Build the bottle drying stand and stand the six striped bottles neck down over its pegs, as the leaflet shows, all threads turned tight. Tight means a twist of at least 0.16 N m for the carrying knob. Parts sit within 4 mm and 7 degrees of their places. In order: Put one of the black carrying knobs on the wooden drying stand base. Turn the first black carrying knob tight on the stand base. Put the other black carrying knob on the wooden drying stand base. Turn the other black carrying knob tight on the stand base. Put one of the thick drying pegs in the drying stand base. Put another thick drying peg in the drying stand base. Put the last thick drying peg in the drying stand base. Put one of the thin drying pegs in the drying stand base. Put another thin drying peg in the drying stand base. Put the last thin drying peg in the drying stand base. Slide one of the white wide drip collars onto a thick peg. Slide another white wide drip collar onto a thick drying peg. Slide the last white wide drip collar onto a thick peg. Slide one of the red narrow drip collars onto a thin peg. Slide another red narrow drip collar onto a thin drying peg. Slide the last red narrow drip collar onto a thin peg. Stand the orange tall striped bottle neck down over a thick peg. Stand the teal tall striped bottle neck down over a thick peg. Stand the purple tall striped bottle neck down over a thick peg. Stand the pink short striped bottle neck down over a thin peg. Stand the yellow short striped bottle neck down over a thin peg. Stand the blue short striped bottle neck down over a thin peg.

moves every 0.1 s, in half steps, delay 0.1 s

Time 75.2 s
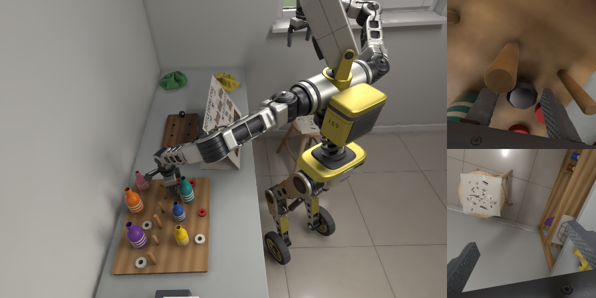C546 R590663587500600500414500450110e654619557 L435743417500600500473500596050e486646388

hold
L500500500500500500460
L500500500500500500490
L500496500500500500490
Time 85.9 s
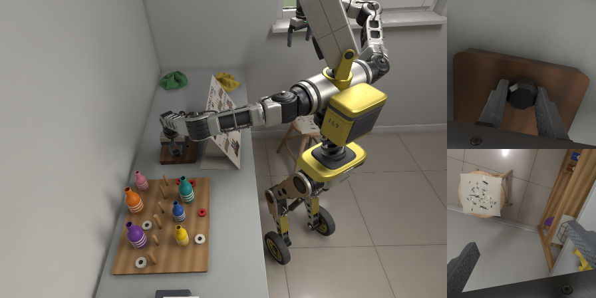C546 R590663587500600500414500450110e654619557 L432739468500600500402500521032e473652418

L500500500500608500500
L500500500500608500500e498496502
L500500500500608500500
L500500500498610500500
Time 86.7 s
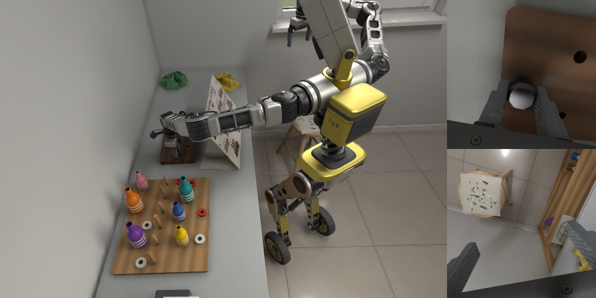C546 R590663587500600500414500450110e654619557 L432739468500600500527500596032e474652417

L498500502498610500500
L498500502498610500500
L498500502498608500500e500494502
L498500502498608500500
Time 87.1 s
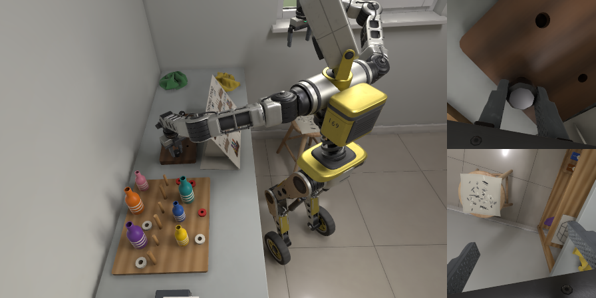C546 R590663587500600500414500450110e654619557 L432739467500600500588500547032e473652418

L500500502500610500500
L500500502500610500500
L500500502500608500500
L500498502500608500500
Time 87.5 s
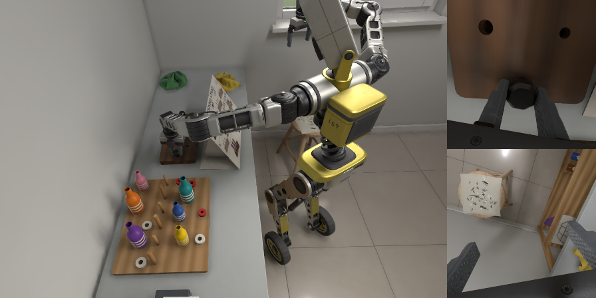C546 R590663587500600500414500450110e654619557 L432739467500600499595500467032e473653418

L500498502500610500500
L500498502500610500500e500496500
L500498502500608500500
L500498502500608500500
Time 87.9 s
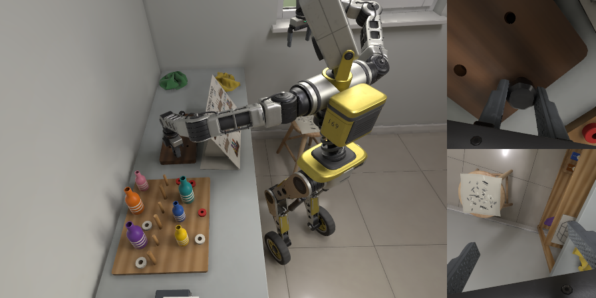C546 R589663587500600500414500450110e654619557 L432739467499600500541500409032e473652418

L502498502500608500500
L502498502500608500500
L502498502498610500500
L500498500498602500514
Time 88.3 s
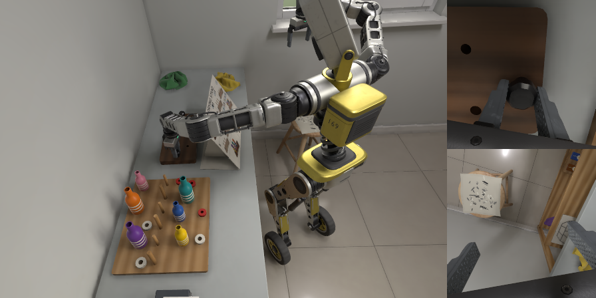C546 R589663587500600500414500450110e654619557 L432739468499600500461500408032e474653417

L500498500498564500500
hold
hold
L500502498500492500500
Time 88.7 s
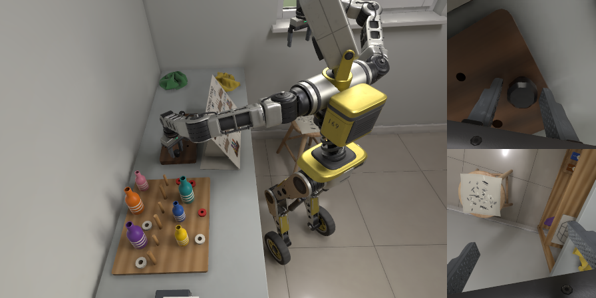C546 R590663587500600500414500450110e654619557 L432739468499600500437499422046e474653417

L500500500500454500500e499494504
L500500500500414500500
L500500500500396500500
L500500500502392500500
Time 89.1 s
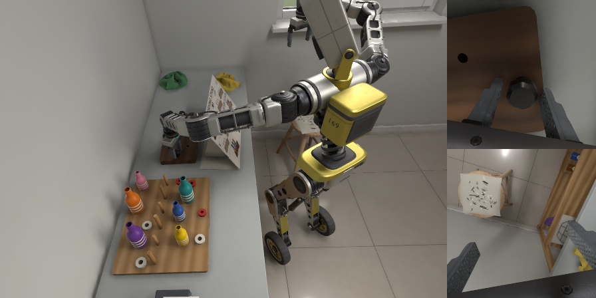C546 R590663587500600500414500450110e654619557 L432739468499600499475499403046e473652418

L500500500502392500500
L500500500500392500500
L500500500500390500500
L500500500500390502500
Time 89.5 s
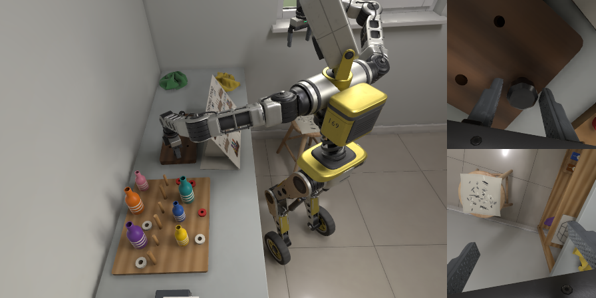C546 R590663587500600500414500450110e654619557 L432739468500600500554500416046e474653418

L500500498500392502500e498496500
L500500500500392500500
L500498500500392500500
L500500500500392500500
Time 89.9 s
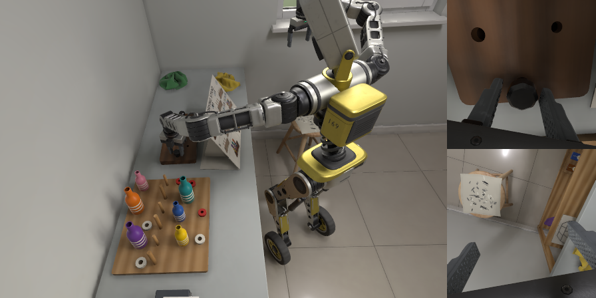C546 R590663587500600500414500450110e654619557 L432739468500600499600500491046e473653418

L500500500500392500500
L500500500500392502500e500494500
L500500500500390502500
L500500500502390500500
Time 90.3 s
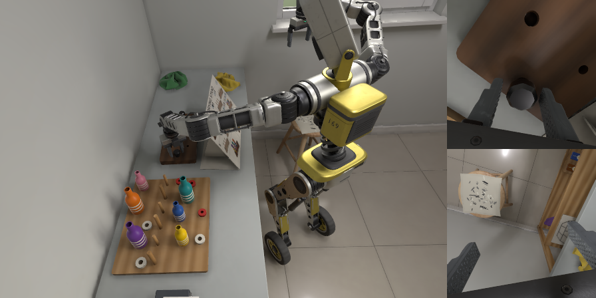C546 R590663587500600500414500450110e654619557 L432739468499600499581501559046e473652418

L500502500502392500500
L500500500500392500500
L500500500500392500500
L500500500500392500500
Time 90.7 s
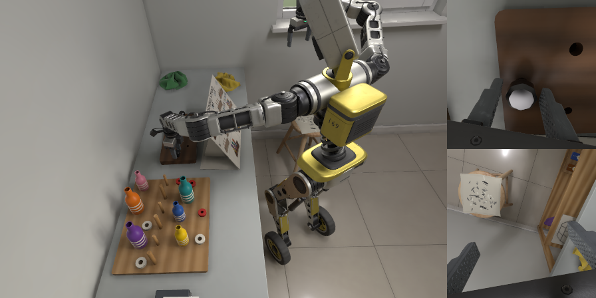C546 R590663587500600500414500450110e654619557 L432739468500600500502500600046e473652418

L500500500500392502500e498494502
L500500500500390500500
L500498502500392500500
L500500500500392500500
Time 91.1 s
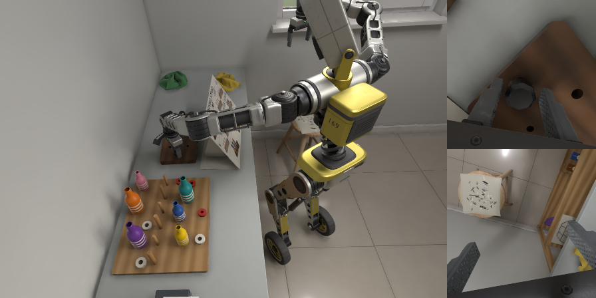C546 R590663587500600500414500450110e654619557 L432739468500600500429500570046e473652418

L500500500500392500500
L500500500500392500500
L500500500500392500500
L500500500500398500500
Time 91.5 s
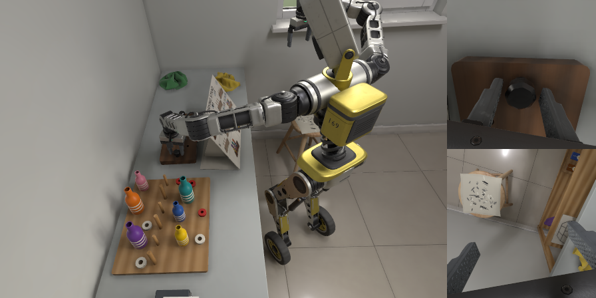C546 R590663587500600500414500450110e654619557 L432739468500600499400500496046e473652418

L500500500500436500500
L500500500500478500500
hold
L500500500500500500460
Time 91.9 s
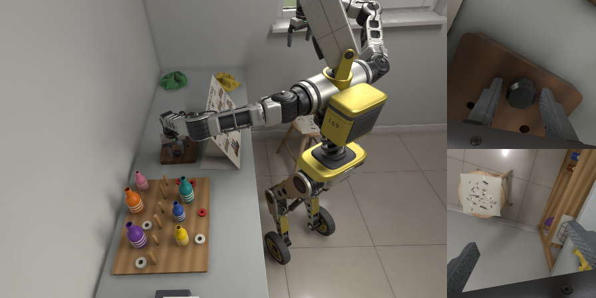C546 R590663587500600500414500450110e654619557 L432739468500600499405500468046e473652418

L500500500500500500460
L500500500500500500467
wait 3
L500500500500546500500
L500500500500590500500e498494502
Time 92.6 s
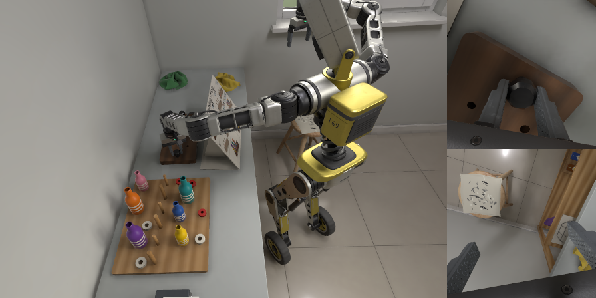C546 R590663587500600500414500450110e654619557 L432739468500600499404500472032e473652418

L500500500500608500500
L500500500500608500500
L500500500500608500500
L498500500500608500500
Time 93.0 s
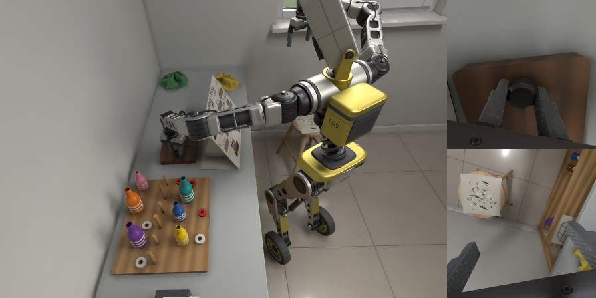C546 R590663587500600500414500450110e654619557 L432739468499600500413500549032e473652418

L498500500500610500500
L498500500498610500500
L498500500498608500500
L498500500498608500500
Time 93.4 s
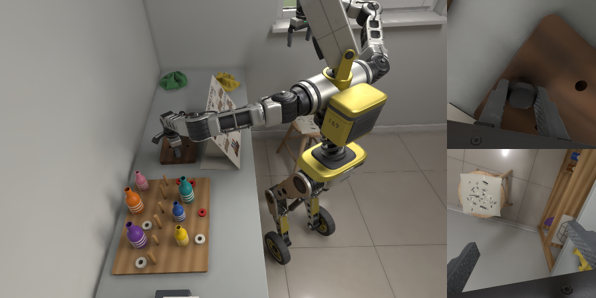C546 R590663587500600500414500450110e654619557 L432739468499600500467500594032e473652418

L498500500498608500500e497496507
L498500500498610500500
L498500500498610500500
L498500500498608500500
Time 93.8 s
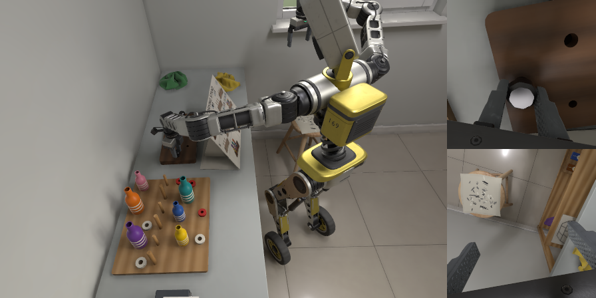C546 R590663587500600500414500450110e654619557 L432739468499600500546500589032e473652418

L498500502498608500500
L498500502498608500500
L498500502498610500500
L498500502498610500500
